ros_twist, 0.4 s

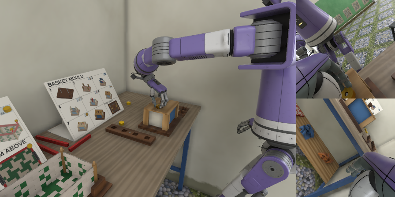R 96 -201 769, 31 -18 -93, 80 58 15, 96, tips 15 -12 123, 21 106 124, 4 106 125, -13 107 122. L 428 216 937, -10 -4 -99, 95 29 -11, 20, tips 16 -29 124, 23 -63 125, 6 -65 126, -10 -43 56. Base. Camera -192 823 1303, 71 -61 -36, -64 -77 4

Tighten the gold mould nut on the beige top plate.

right_twist: {linear: {x: 0.000, y: 0.000, z: 0.000}, angular: {x: 0.00, y: 0.00, z: 0.00}}
right_gripper: {position: 0.096}
right_thumb: {thumb_x: 0.000, thumb_y: 0.000, thumb_z: 0.000}
right_index: {index_x: 0.000, index_y: 0.000, index_z: 0.000}
right_middle: {middle_x: 0.000, middle_y: 0.000, middle_z: 0.000}
right_ring: {ring_x: 0.000, ring_y: 0.000, ring_z: 0.000}
left_twist: {linear: {x: -0.001, y: 0.001, z: 0.015}, angular: {x: 0.00, y: -0.01, z: 0.01}}
left_gripper: {position: 0.023}
left_thumb: {thumb_x: 0.007, thumb_y: 0.050, thumb_z: 0.015}
left_index: {index_x: 0.003, index_y: -0.024, index_z: 0.006}
left_middle: {middle_x: 0.000, middle_y: -0.032, middle_z: 0.012}
left_ring: {ring_x: 0.000, ring_y: 0.000, ring_z: 0.000}
cmd_vel: {linear: {x: 0.000, y: 0.000}, angular: {z: 0.000}}
